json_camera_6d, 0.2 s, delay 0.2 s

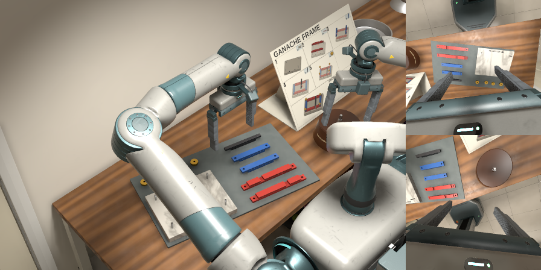R 436 -46 1726, -9 78 62, 98 -5 21, 128. L 83 -5 1598, 3 71 71, -75 49 -45, 128. Base. Camera 1413, -3 -70 -71
{"right": {"position": [0.436, -0.046, 1.726], "rotation": [-0.194, -0.621, 0.760, 0.977, -0.049, 0.209], "gripper": 0.128}, "left": {"position": [0.083, -0.005, 1.598], "rotation": [0.666, 0.512, -0.542, -0.745, 0.489, -0.453], "gripper": 0.128}, "base": [0.000, 0.000, 0.000]}

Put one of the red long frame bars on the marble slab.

{"right": {"position": [0.378, -0.014, 1.724], "rotation": [0.083, -0.576, 0.813, 0.990, 0.144, 0.001], "gripper": 0.128}, "left": {"position": [0.083, -0.005, 1.598], "rotation": [0.666, 0.512, -0.543, -0.745, 0.489, -0.453], "gripper": 0.128}, "base": [0.000, 0.000, 0.000]}
